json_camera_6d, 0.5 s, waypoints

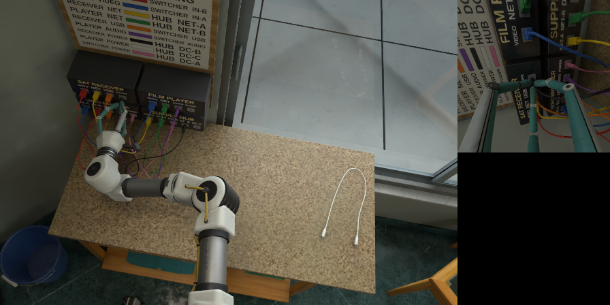R -369 -155 1298, -1 -76 65, -67 48 56, 6, tips 0 -13 200, 8 3 199, -7 3 199. Base. Camera 1419, 8 -44 -89
{"arm": {"position": [-0.369, -0.155, 1.298], "rotation": [0.740, 0.427, 0.519, -0.672, 0.484, 0.560], "gripper": 0.006, "thumb": [0.000, -0.013, 0.200], "index": [0.008, 0.003, 0.199], "middle": [-0.007, 0.003, 0.199]}, "base": [0.000, 0.000, 0.000]}

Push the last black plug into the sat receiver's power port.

{"arm": {"position": [-0.364, -0.162, 1.301], "rotation": [0.741, 0.428, 0.518, -0.672, 0.480, 0.565], "gripper": 0.002, "thumb": [0.000, -0.013, 0.200], "index": [-0.005, 0.000, 0.195], "middle": [0.005, 0.000, 0.195]}, "base": [0.000, 0.000, 0.000]}
